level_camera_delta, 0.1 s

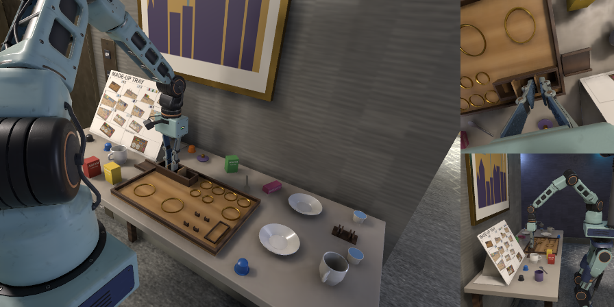R -161 471 784, 0 100 0, -86 0 51, 14. Base. Camera 521, 5 46 89, 99 -10 0

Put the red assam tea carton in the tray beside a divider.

R500500500500500500499
